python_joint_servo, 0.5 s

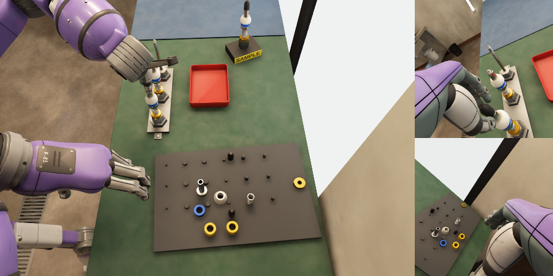R joints 136 30 -65 118 -96 111 -97, 418 -46 381, 0 0 -100, 100 0 0, 96, tips 15 -12 123, 21 106 124, 4 106 125, -13 107 122. L joints 143 49 -119 106 86 -110 149, 470 315 191, 0 0 -100, 17 -99 0, 24, tips 15 -27 124, 24 -66 126, 6 -67 126, -10 -40 66. Torso joints 435. Base. Camera 560 -245 806, 6 51 -86, 98 -17 -4
right.servo_j([2.374, 0.526, -1.138, 2.051, -1.671, 1.932, -1.689])
right.gripper.move(0.096)
right.move_thumb(0.015, -0.012, 0.123)
right.move_index(0.021, 0.106, 0.124)
right.move_middle(0.004, 0.106, 0.125)
right.move_ring(-0.013, 0.107, 0.122)
left.servo_j([2.488, 0.852, -2.080, 1.843, 1.506, -1.918, 2.600])
left.gripper.move(0.024)
left.move_thumb(0.015, -0.027, 0.124)
left.move_index(0.024, -0.066, 0.126)
left.move_middle(0.006, -0.067, 0.126)
left.move_ring(-0.010, -0.040, 0.066)
torso.move(0.435)
base.move(0.000, 0.000, 0.000)

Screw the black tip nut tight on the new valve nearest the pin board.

left.gripper.move(0.000)
left.move_thumb(0.015, -0.035, 0.124)
left.move_index(0.023, -0.056, 0.126)
left.move_middle(0.006, -0.055, 0.126)
